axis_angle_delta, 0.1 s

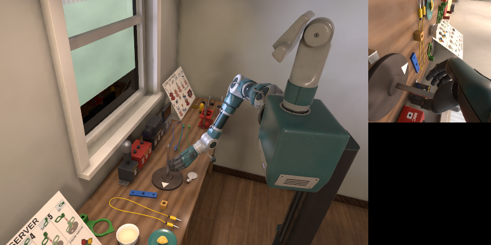R 410 -377 110, 81 -15 -57, 19 98 1, 38, tips 15 20 125, 21 75 126, 4 70 124, -13 72 121, -28 74 109. Base. Camera 312 648 1006, 5 -85 -52, -99 -9 6

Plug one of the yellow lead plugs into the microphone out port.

position: 0.0 0.0 0.0; gripper: 6.1; thumb: 0.0 -2.7 -0.1; index: -0.5 2.6 -0.1; middle: 0.1 -2.5 -3.7; ring: 0.2 -3.1 -3.5; little: 0.6 -2.9 -2.1
